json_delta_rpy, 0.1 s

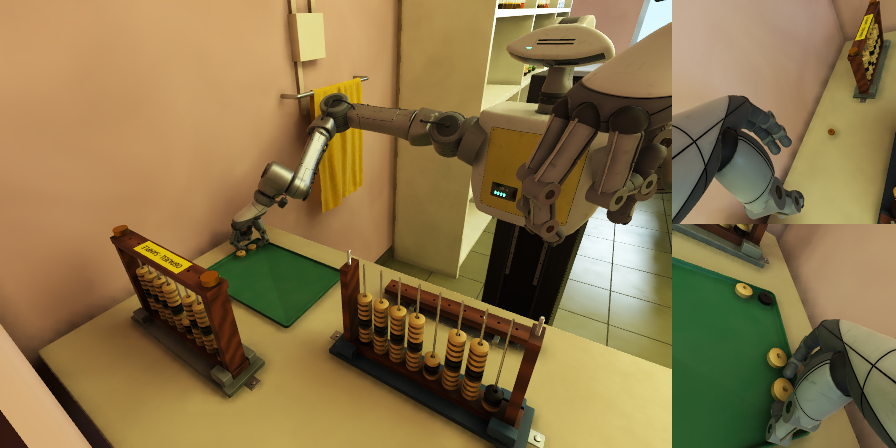R 602 -577 8, 0 0 -100, 91 -42 0, 18, tips 16 27 123, 18 74 124, 7 47 80, -11 43 71. L 702 209 434, 0 0 -100, -87 50 0, 54, tips 13 -16 134, 26 -86 135, 6 -86 135, -11 -44 71. Base. Camera 1015 250 577, -59 -64 -49, -71 70 -6

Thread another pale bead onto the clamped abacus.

{"right": {"thumb": {"thumb_x": 0.1, "thumb_y": 1.5, "thumb_z": 0.0}}}
